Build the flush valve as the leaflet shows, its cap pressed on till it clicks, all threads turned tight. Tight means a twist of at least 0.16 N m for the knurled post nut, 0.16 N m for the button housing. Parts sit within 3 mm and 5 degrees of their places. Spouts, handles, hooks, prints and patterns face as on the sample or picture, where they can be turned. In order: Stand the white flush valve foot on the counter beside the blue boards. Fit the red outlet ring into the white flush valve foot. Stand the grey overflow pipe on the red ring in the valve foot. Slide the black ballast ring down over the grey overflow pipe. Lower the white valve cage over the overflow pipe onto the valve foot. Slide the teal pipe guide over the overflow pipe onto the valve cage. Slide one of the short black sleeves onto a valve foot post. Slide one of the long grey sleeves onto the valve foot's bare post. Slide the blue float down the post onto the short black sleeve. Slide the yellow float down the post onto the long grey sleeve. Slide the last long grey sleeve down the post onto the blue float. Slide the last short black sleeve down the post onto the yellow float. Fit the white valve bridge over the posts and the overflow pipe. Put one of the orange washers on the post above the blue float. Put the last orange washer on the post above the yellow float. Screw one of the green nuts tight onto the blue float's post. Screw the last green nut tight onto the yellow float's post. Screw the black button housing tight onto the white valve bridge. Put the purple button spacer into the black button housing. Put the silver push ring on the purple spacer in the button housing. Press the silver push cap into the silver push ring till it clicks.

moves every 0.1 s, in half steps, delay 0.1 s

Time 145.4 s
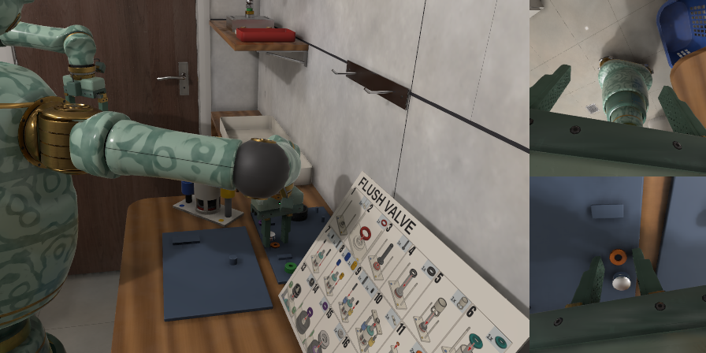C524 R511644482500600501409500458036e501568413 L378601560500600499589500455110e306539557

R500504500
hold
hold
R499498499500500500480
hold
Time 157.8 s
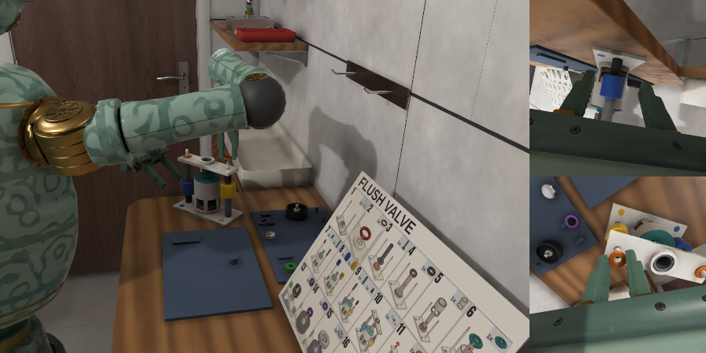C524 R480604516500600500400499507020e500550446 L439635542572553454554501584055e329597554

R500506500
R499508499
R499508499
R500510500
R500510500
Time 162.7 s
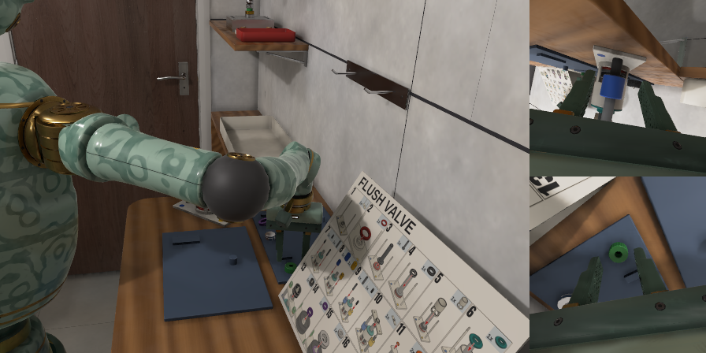C524 R519638457500600501400500509040e493566392 L439635542572553454554501584055e329597554

R499500501
hold
hold
R500504500
R500512500
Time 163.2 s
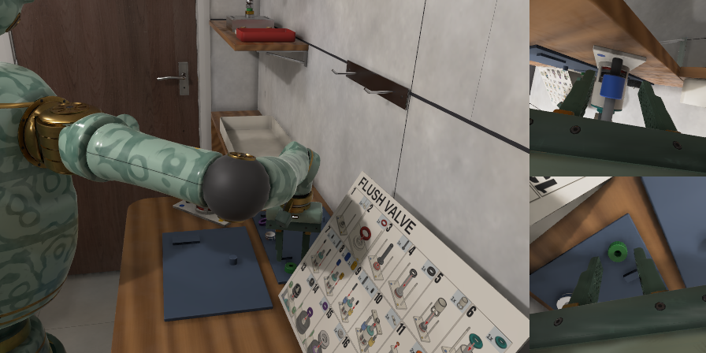C524 R519639458500600501400500509040e494566392 L439635542572553454554501584055e329597554

R499522499
R499528499
R500522500
R500512500500500500473
hold
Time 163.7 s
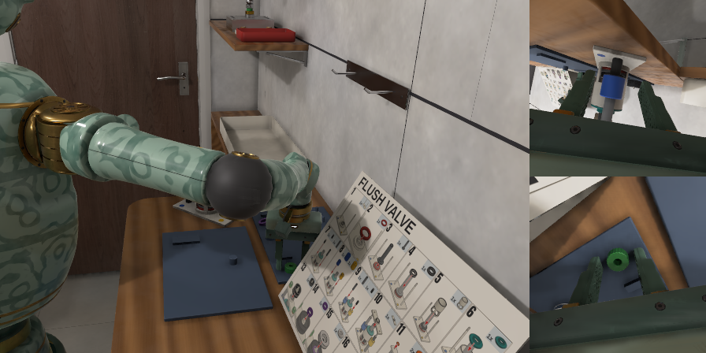C524 R519644458500600500400500509036e494566394 L439635542572553454554501584055e329597554

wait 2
L501500499
R499494499 L506504494
R497486500 L514510489
R494476506500494500500 L529518481
R490470512500484500500 L539526474
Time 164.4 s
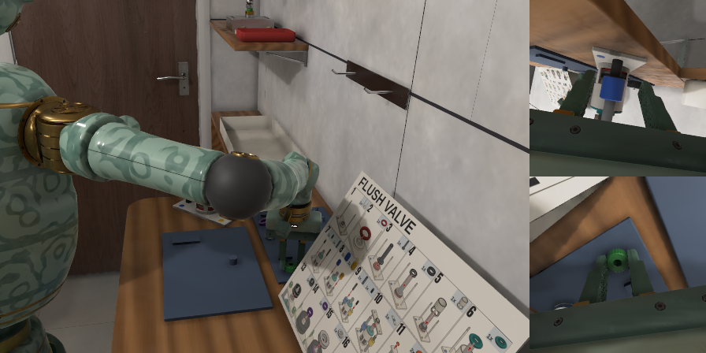C524 R519643458500600501400500509024e494566393 L440636541571553454554501584055e330597553

R478464526500468500500 L540526473
R465462539500450500500 L533522477
R456460547500438500500 L522516485500500500500
R452460551500430500500 L512512492
R449458554500428500500 L506508497
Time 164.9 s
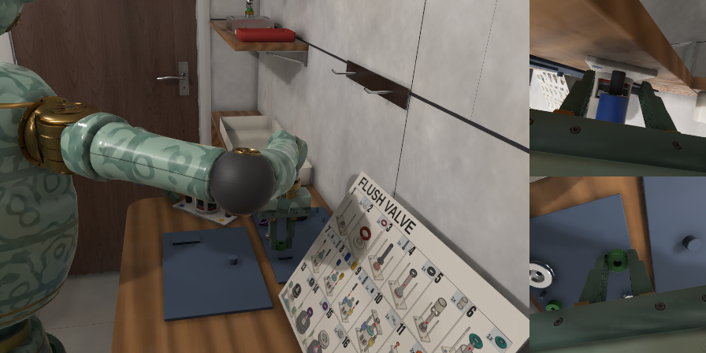C524 R512634466501600501404501473024e496565396 L449642535571553454554501584055e340601549

R449458554500428500500 L501506499
R452458554499428501500 L500506500
R452458554499430501500e517482553 L499508499
R451458555500430500500e516478557 L497510500
R451458555501428501500e513476557 L497512500
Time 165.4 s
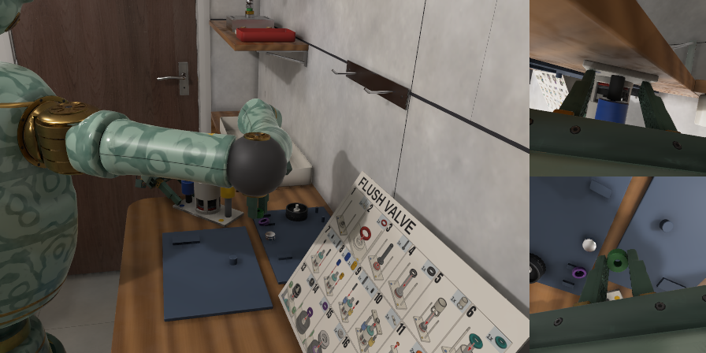C524 R498622481500600500443500418024e500563409 L450644534572552454554501584055e341601547

R452460554501428501500e509482558 L499514501
R453460555500430500500 L499516501
R452464554500430500500
R453468555500428500500
R453474555500428500500
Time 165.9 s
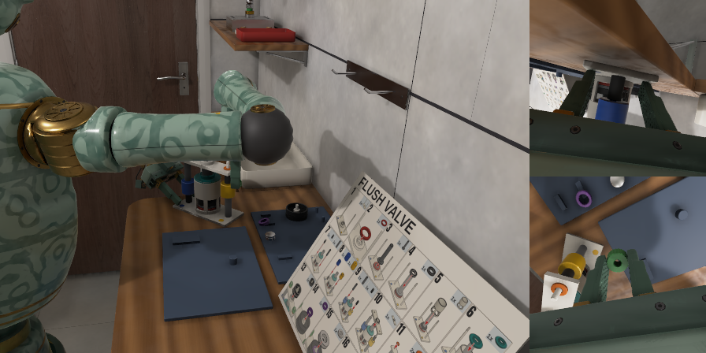C524 R485611496500600501507501400024e503557426 L450644534572551453554501584055e341602548

R452478557500430500500
R453482555500430500500
R452484554500428503500
R452488554501428501500
R453490555501430501500
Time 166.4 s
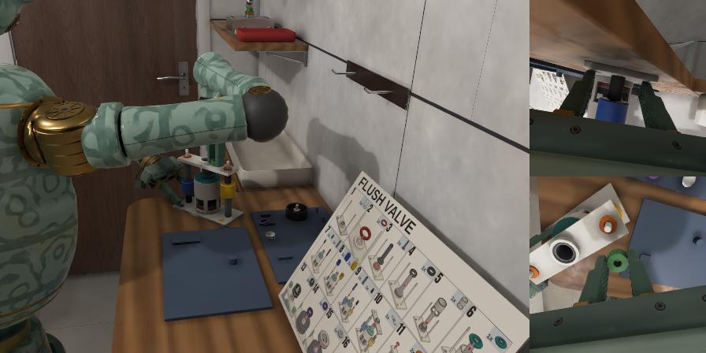C524 R470605512500600500574500433024e500555448 L450644534572551453554501584055e341602548

R452492557500430500500
R452492557500428500500e476502564
R452494554500428500500
R453496553503430500500
R462500544501442501500
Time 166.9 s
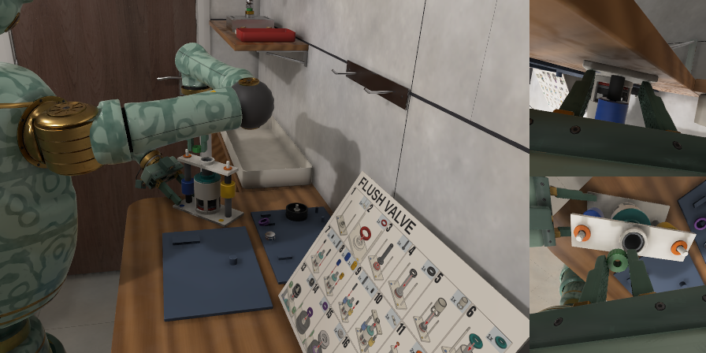C524 R458603526500600500599500487024e494556464 L450644534572551453554501584055e341602547

R472504535500456500500
R482504522500472500500
R490504512501484499500
hold
R499502501501498501500
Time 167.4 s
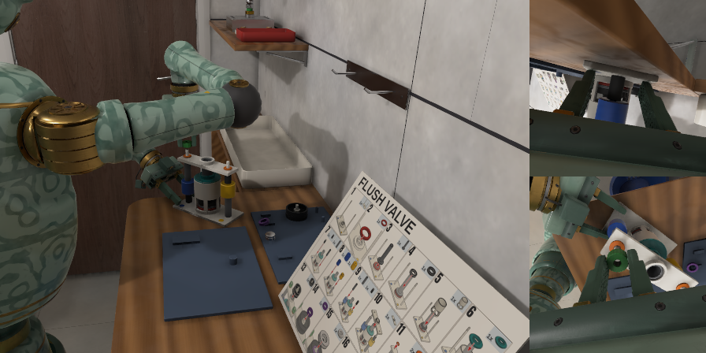C524 R451604534500600501597500525024e489559473 L450644534572551453554501584055e341602547

hold
hold
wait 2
R503500500
R504500502
hold
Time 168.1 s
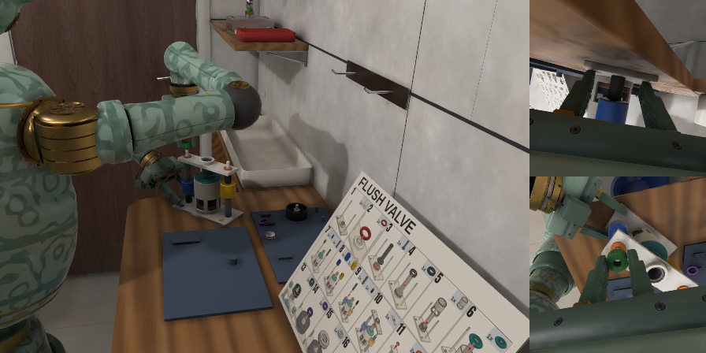C524 R451604534499600501597500525024e489560473 L450644534572551453554501584055e341602547

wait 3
L499518501
hold
hold
R500502500 L499520499
R500506500
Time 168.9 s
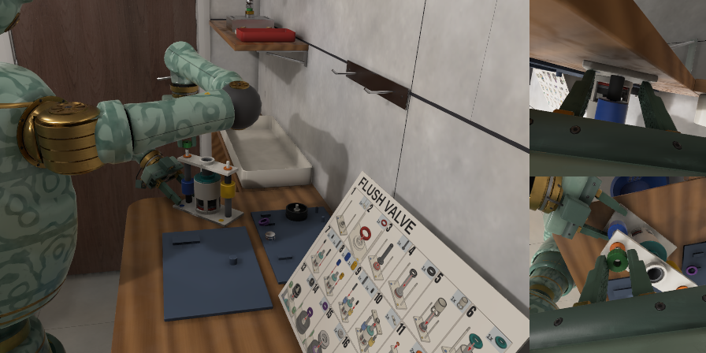C524 R451604534500600501597500525024e489560473 L450644534572551453554501584055e341602547

R501508499 L497520500
R503508500
R501510501
R501510501
R501510501
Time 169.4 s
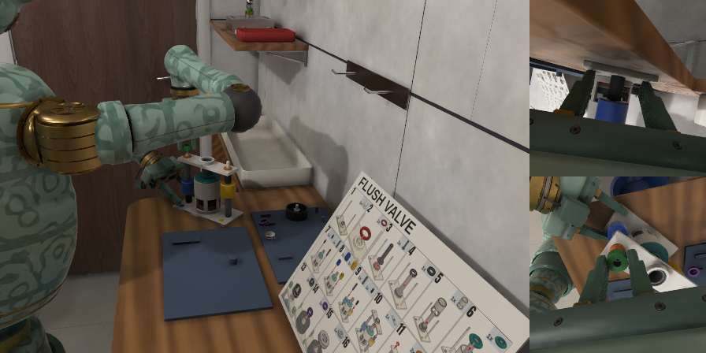C524 R451607534500600501597500525024e489561473 L450644534572551453554501584055e341602547

R501510501
R501512501
R500510500
R500510500
hold
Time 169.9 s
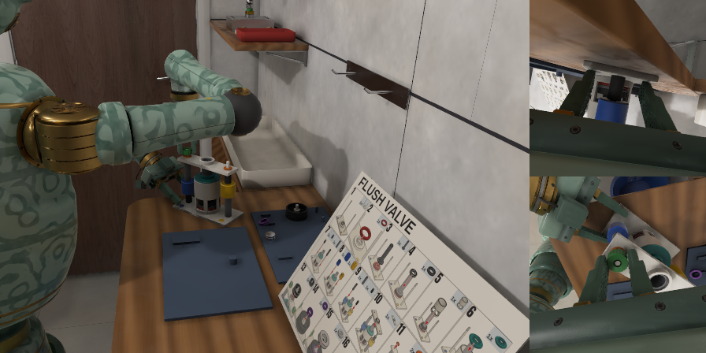C524 R451609534500600501597500525024e490563473 L450644534572551453554501584055e341602547

hold
R501504501499524501500
R501504501499552501500
R501504501500578500500
R501504501500596500500
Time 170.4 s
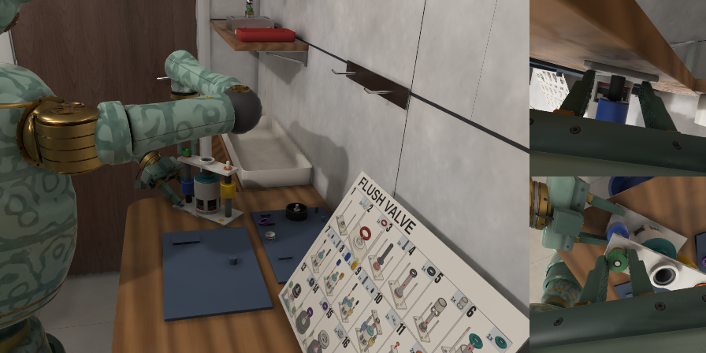C524 R451609534499600501600501500024e490562473 L450644534572551453554501584055e341602547

R501504501500604500500
R501504501500606500500
R501504501499606501500
R501504501499606501500
R501504501500606500500
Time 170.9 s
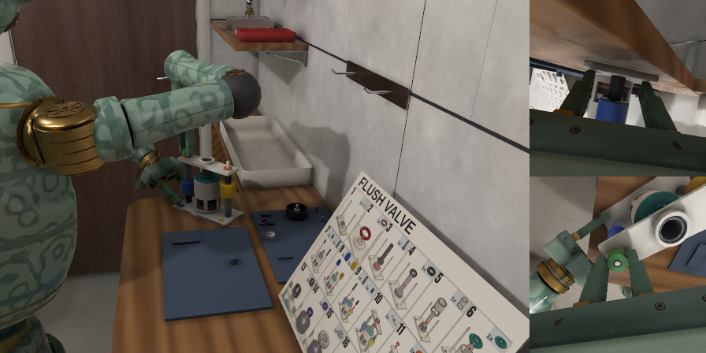C524 R451609534499600501547501412024e489552472 L450644534572551453554501584055e341602547

R501502501500606500500e492460500
R501502501500606500500
R501502501500604500500
R501502501500604500500
R501502501500606500500
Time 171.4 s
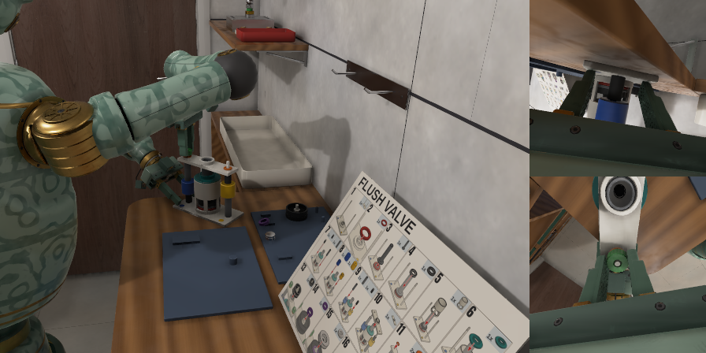C524 R451609534500600501461501408024e487544472 L450644534572551453554501584055e341603547

R501502501500606500500
R501502501500604500500
R501502501500604500500
R501502501500604500500e482464501
R501502501500604500500e490478498
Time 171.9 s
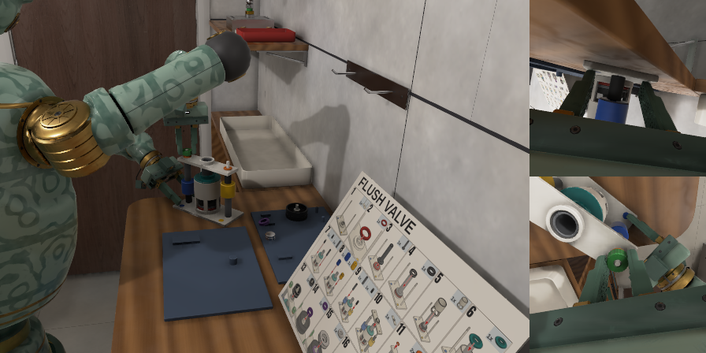C524 R451609534500600500400500492024e482534473 L450644534572551453554501584055e341602547

R500502500500604500500e496490498
R500502500500606500500e499496499
R500502500500606500500e500500500
R500502500500604500500e503502497
R500502500500604500500e503502497
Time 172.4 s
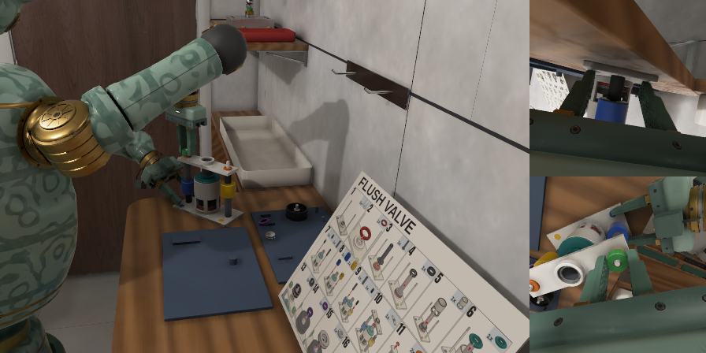C524 R451609534500600500432500573024e482532473 L451644534572551453554501584055e341602547

R500502500500604500500e499496499
R500502500500602500500
R500502500500586500500
R500502500500564500500
R501502501500534500500
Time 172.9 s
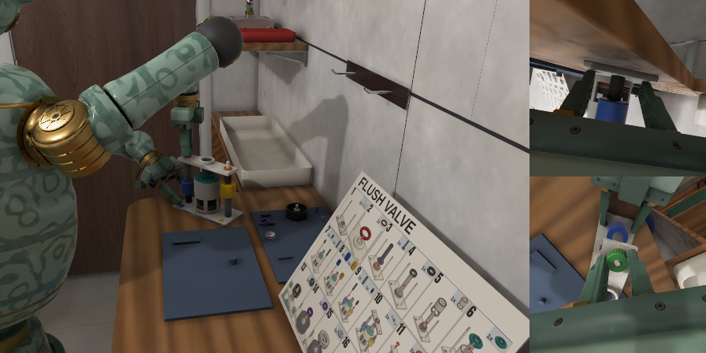C524 R451610534499600500514500599024e480529473 L450644534572551453554501584055e341603547

hold
hold
R501502501500496500510
R501502501500490500509
R501502501500472500500
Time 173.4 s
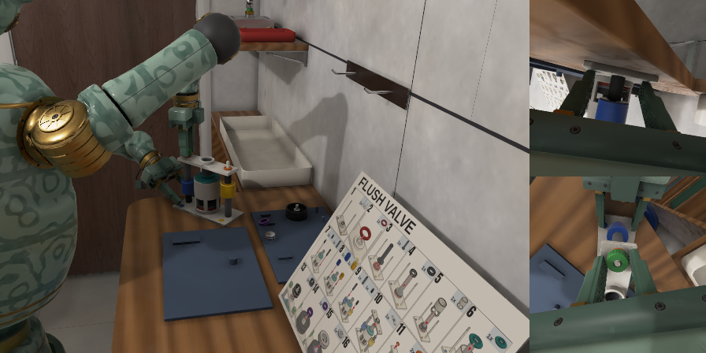C524 R451610534500600500522500598034e479528473 L450644534572551453554501584055e341603547

R501500501500450500500
R501500501500426500500
R501500501500408500500
R501500501500400500500
R501502501500398500500
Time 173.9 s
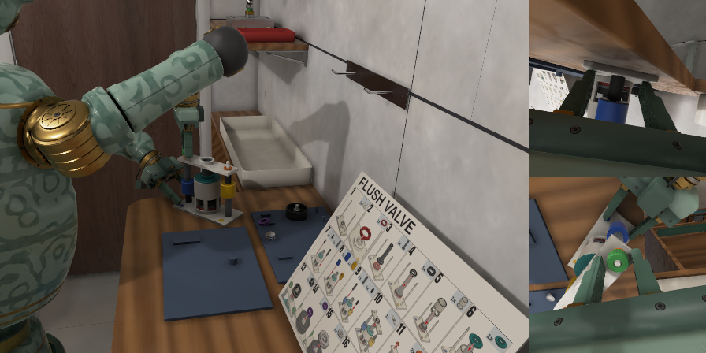C524 R451609534500600501451499587033e483535472 L450644534572551453554501584055e341603547

R501502501500398500500
R500500500499398501500
R500500500500398500500
R501502501500398500500
R501502501499398499500
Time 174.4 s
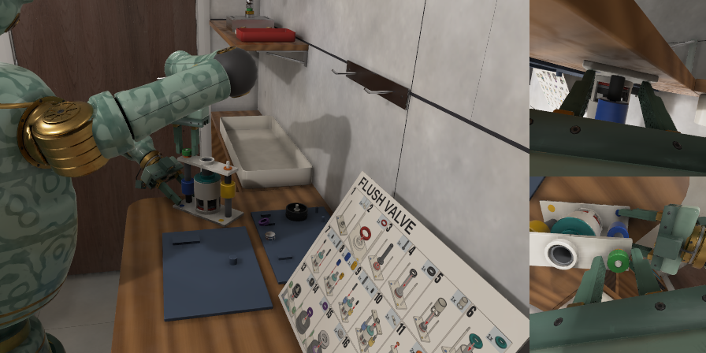C524 R451610534499600501400499509033e487545472 L450644534572551453554501584055e341603547

R501500501499398499500
R501500501500398500500
R501502501500398500500
R501502501500398500500
R500502500500398500500
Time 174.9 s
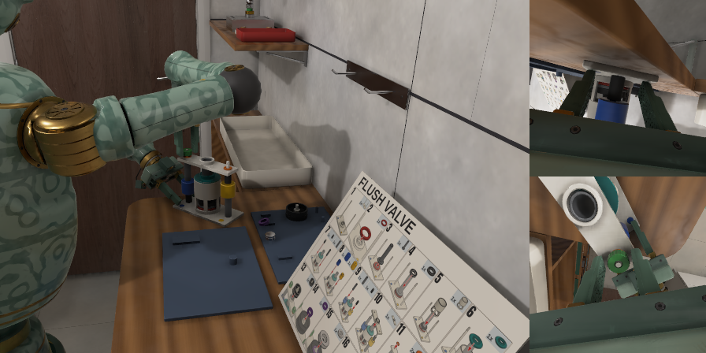C524 R451610534500600501429500429033e489552472 L450644534572551453554501584055e341603547

R500502500499398499500
R501500501499398499500
R501500501499400501500
R501502501499400501500
R501502501500398500500
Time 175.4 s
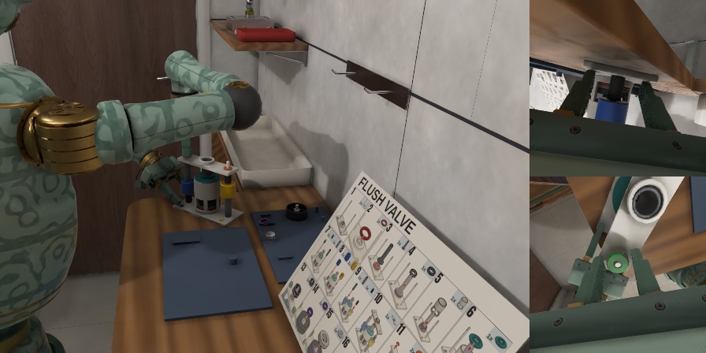C524 R452610534499600500527500404033e489561473 L450644534572551453554501584055e341603547

R500500500500398500500
R500500500500398500500
R501502501500398500500
R501502501500398500500
R501502501500402500500
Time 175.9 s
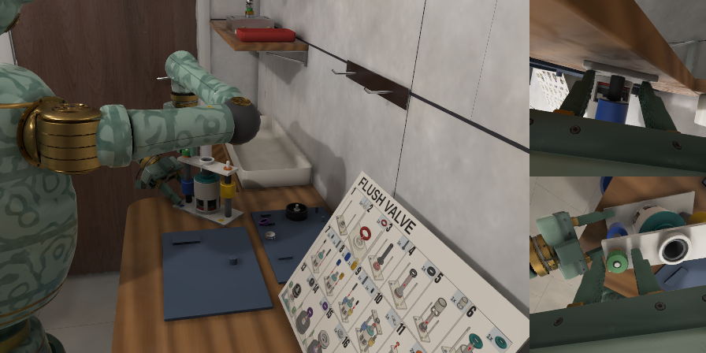C524 R452610534500600500595501468033e489569474 L450644534572551453554501584055e341603547

R501502501500418500500
R501500501500438500480
R501500501500464500500
hold
R500500500500518500500
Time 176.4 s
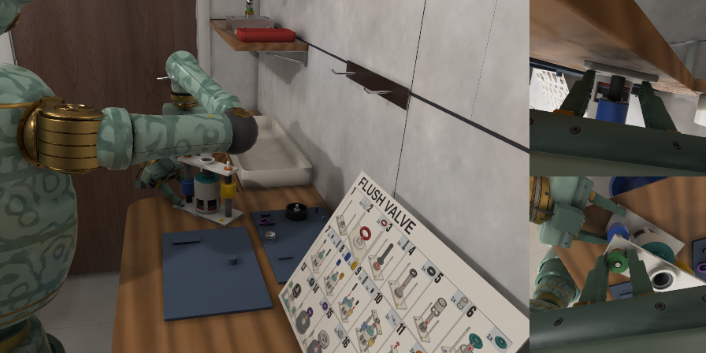C524 R452610534499600500599500516025e488573474 L450644534572551453554501584055e341603547

R500500500500548500500
R500500500500576500500
R501500501500594500500
R501500501500602500500
R500500500500602500500e503474497
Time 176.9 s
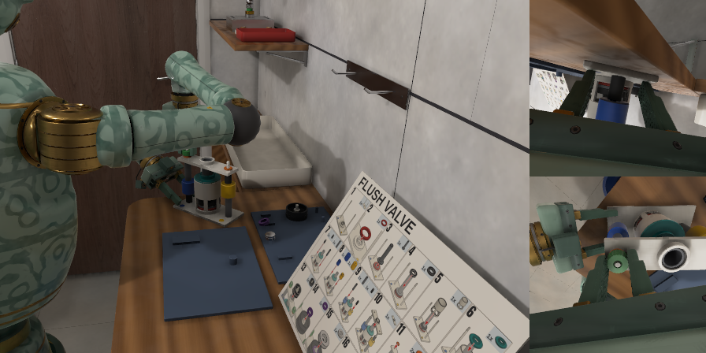C524 R452610534500600501585501447025e489567473 L450644534572551453554501584055e341603547

R500500500500602500500
R500500500500604500500
R500500500500604500500
R501500501500602500500
R501500501500602500500
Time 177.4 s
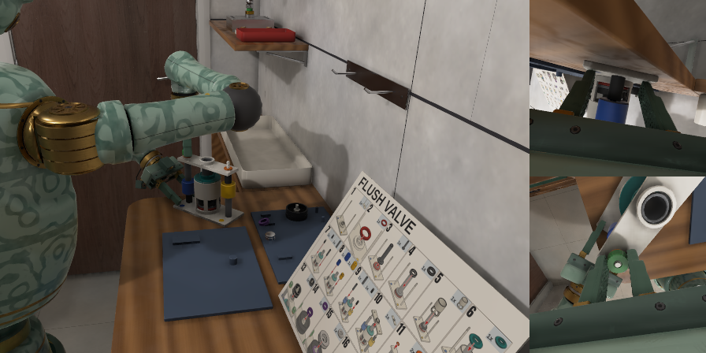C524 R451610534500600501513501401025e489560473 L451644534572551453554501584055e341602547

R500500500500604500500
R500500500500604500500
R500500500500602500500
R500500500500602500500
R501500501500604500500
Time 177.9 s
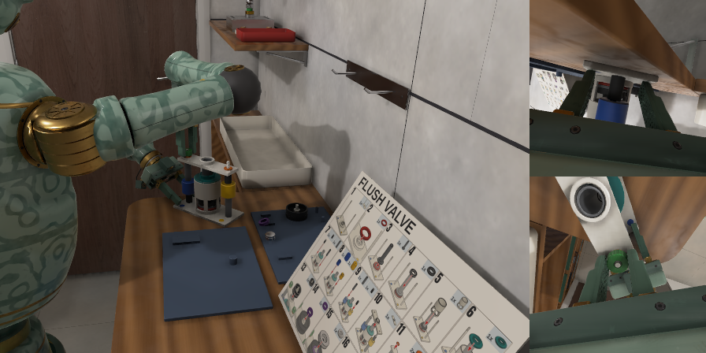C524 R451610534500600500419500441025e488550472 L451644534572551453554501584055e341602547

R501500501500604500500
R500500500500602500500
R500500500500602500500
R501500501500604500500
R501500501500604500500
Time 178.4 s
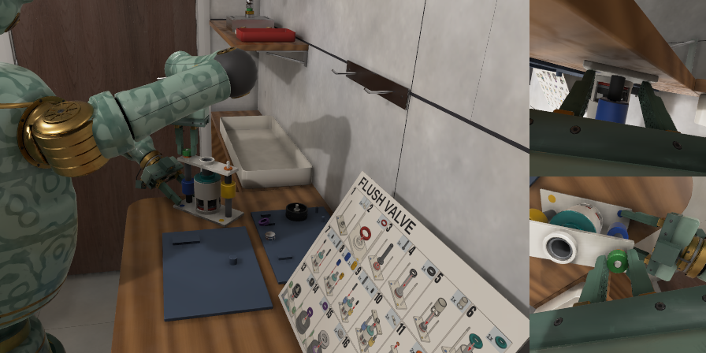C524 R451610534499600500406499534025e486542472 L450644534572551453554501584055e341602547

R500502500500602500500
R501500501500602500500
R501500501500602500500
R501500501500604500500
R501500501500600500500
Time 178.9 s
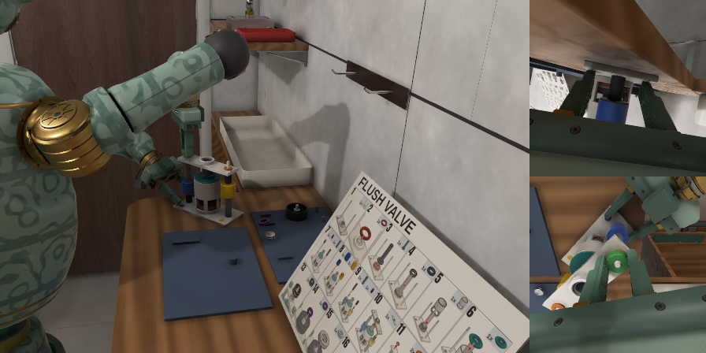C524 R451610534499600500466499594025e483535472 L450644534572551453554501584055e341602547

R501500501500584500500
R501500501500562500500
R501500501500534500500
hold
hold
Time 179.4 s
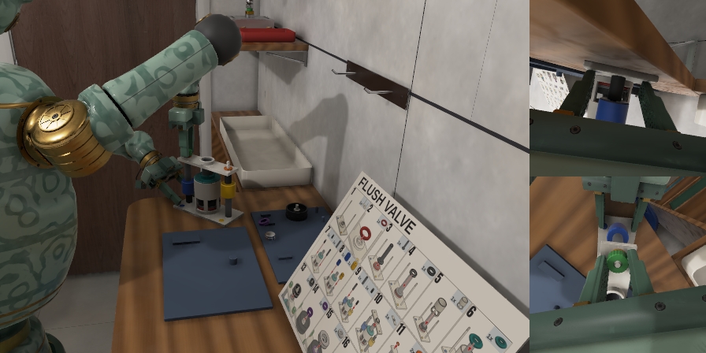C524 R451610534499600501523500597025e479529473 L450644534572551453554501584055e341602547

R501500501500496500510
R501500501500490500508
R501500501500472500500
R501502501500448500500
R503502500499422499500
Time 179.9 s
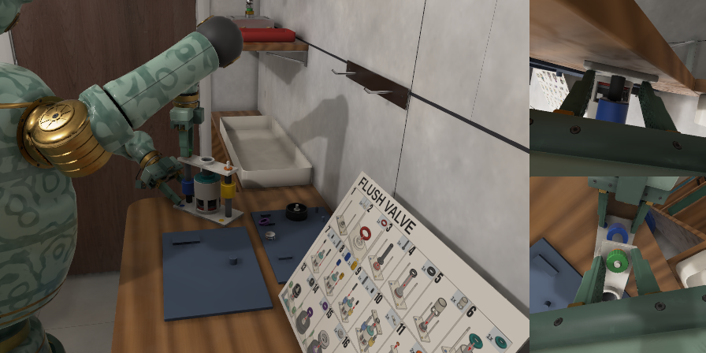C524 R451610534499600501508499600033e480529473 L450644534572551453554501584055e341602547

R500502500500402500500
R501502501500394500500
R501502501500394500500
R501500501500394500500
R500500500500392500500
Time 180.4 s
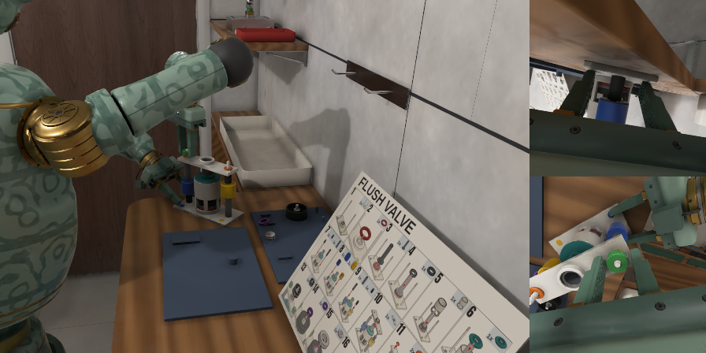C524 R451610534499600501418499558033e486540472 L450644534572551453554501584055e341602547

R503502500499392499500
R501502501499392499500
R501502501500392500500
R501502501500394500500
R501502501500394500500
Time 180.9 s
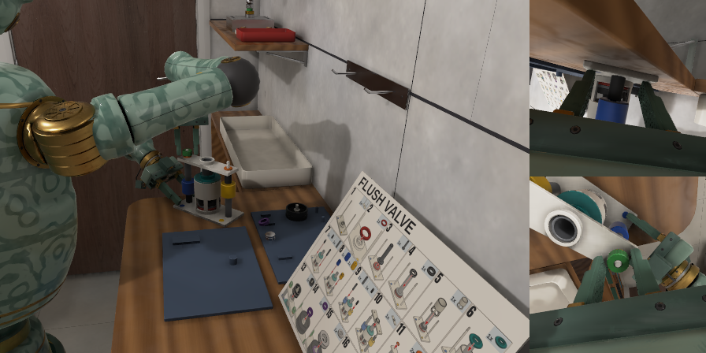C524 R451610534500600501405500470033e488548472 L450644534572551453554501584055e341602547

R500500500497392500500
R500500500499392499500
R501502501500394500500
R501502501500394500500
R501500501500392500500
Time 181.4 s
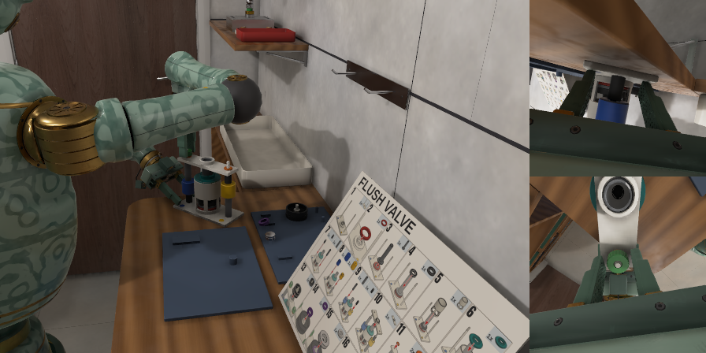C524 R452610534499600501475500403033e489556472 L450644534572551453554501584055e341602547

R501500501500392500500
R501502501500392500500
R501502501500394500500
R501500501500394500500
R500500500500392500500
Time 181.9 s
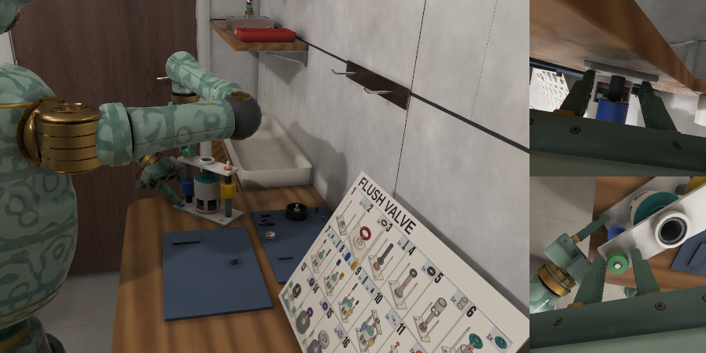C524 R452610534499600501569501428033e489565473 L450644534572551453554501584055e341602547

R500502500499396499500
R501502501499414499500
R501502501500434500480
R501500501500462500500
hold
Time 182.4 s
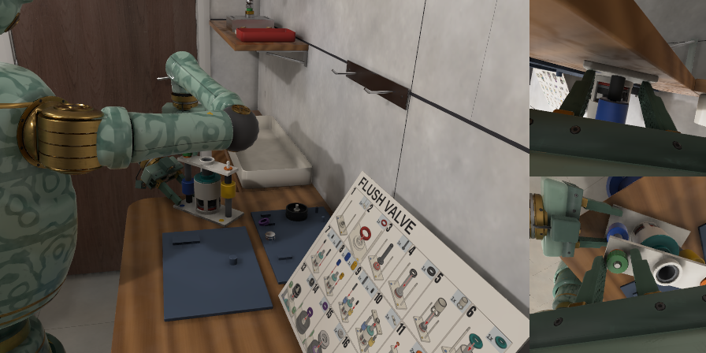C524 R452610534500600500600500499023e488572474 L450644534572551453554501584055e341602547

R501500501500518500500
R501500501500546500500
R501500501500574500500
R501500501500592500500
R501500501500598500500
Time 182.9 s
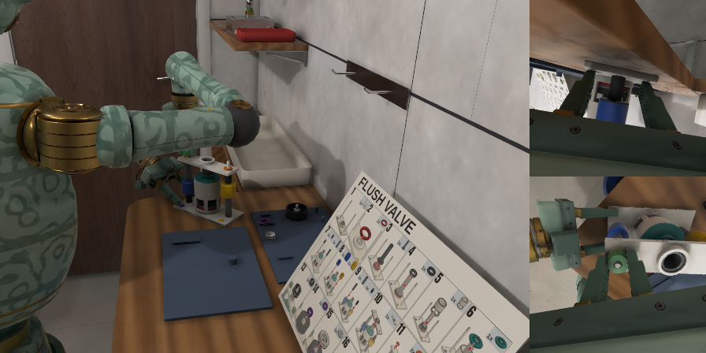C524 R452610534500600500588501453023e489567473 L450644534572551453554501584055e341602547

R501500501500600500500
R501500501500600500500e501476499
R501500501500600500500
R501500501500600500500
R501500501500600500500
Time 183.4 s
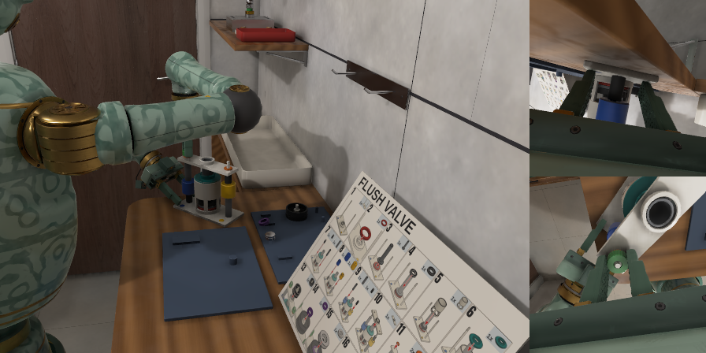C524 R452610534499600500523500403023e489562473 L450644534572551453554501584055e341603547

R501500501500600500500
R501500501500600500500
R501500501500600500500
R501500501500600500500
R501500501500600500500
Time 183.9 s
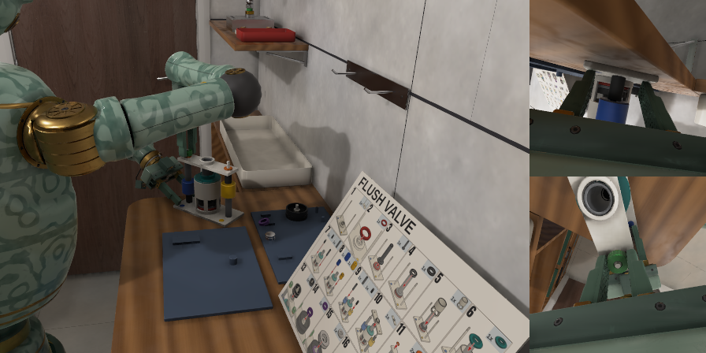C524 R452610534499600500434500425023e489553472 L450644534572551453554501584055e341603547

R501500501500600500500
R501500501500600500500
R501500501500600500500
R501500501500600500500
R501500501500600500500
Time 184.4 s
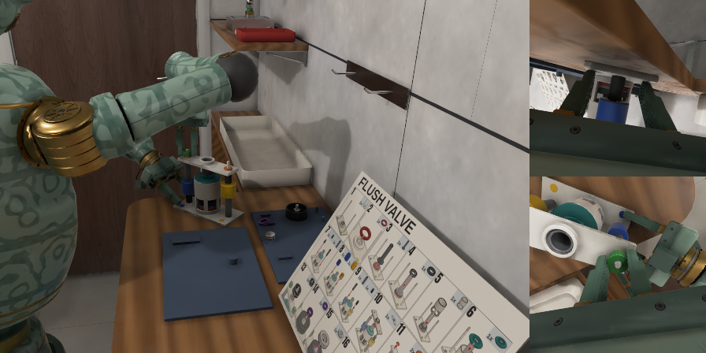C524 R451610534499600501400499510023e487545472 L450644534572551453554501584055e341603547

R501500501500600500500
R501500501500600500500
R501500501500600500500
R501500501500600500500
R501500501500600500500
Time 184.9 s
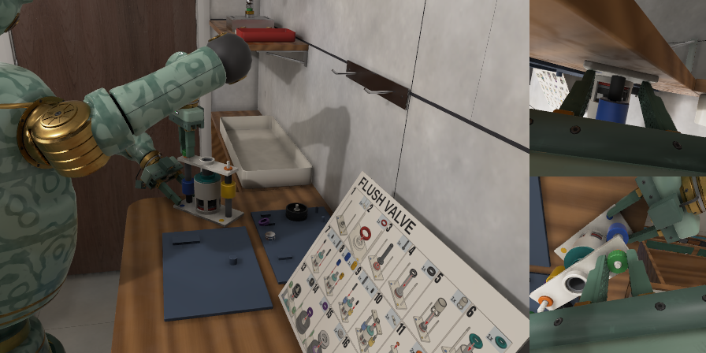C524 R451610534499600501450499587023e484537472 L450644534572551453554501584055e341603547

R501500501500598500500
R501500501500582500500
R503500500500560500500
R503500500500532500500
R503500500500510500500
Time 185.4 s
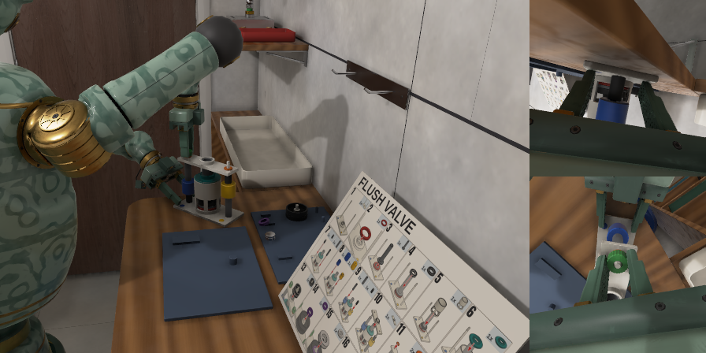C524 R451610534499600501522499597023e479529473 L450644534572551453554501584055e341603547

hold
hold
R501500501500498500510
R501500501500492500500
R501500501500472500500
R501502501500450500500
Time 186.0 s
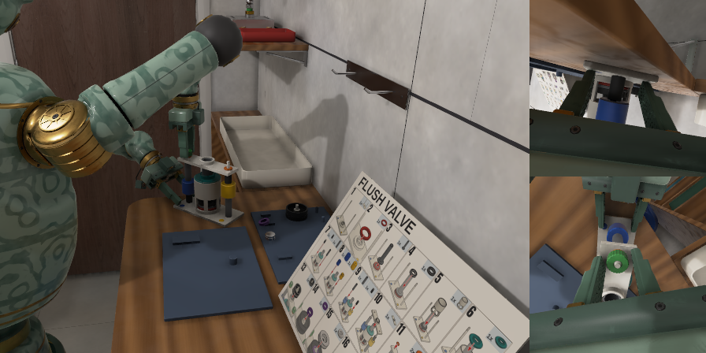C524 R451610534499600501518499598033e480530473 L450644534572551453554501584055e341603547

R503502500499426499500
R503500500499408499500
R501500501500400500500
R501502501499400501500
R501502501499400501500
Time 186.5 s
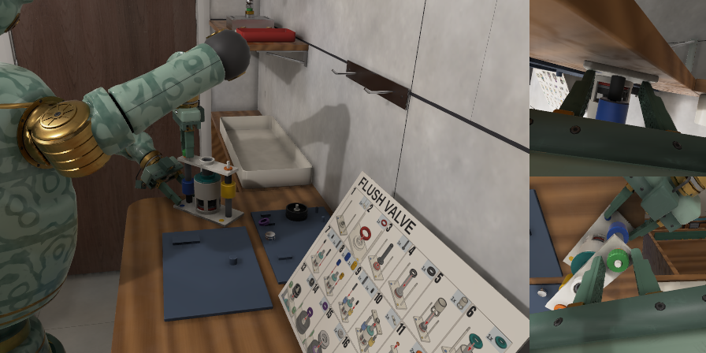C524 R451610534500600501443499582033e485538472 L450644534572551453554501584055e341603547

R500502500500398500500
R501500501500398500500
R501500501500400500500
R501502501500400500500
R500502500500400500500
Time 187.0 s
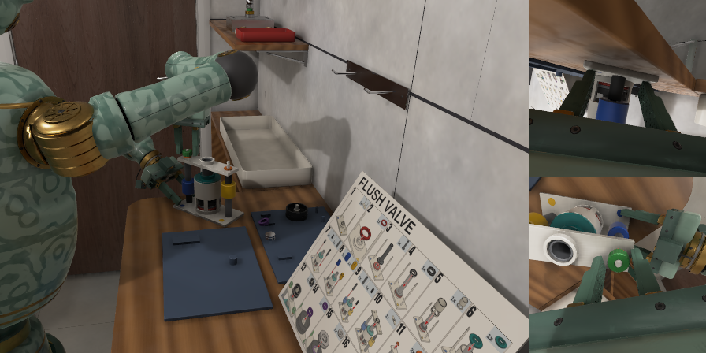C524 R452610534499600501401499510033e487545472 L450644534572551453554501584055e341603547

R501502501500398500500
R501500501499398499500
R501500501499400499500
R499502501500400500500
R500502500500398500500
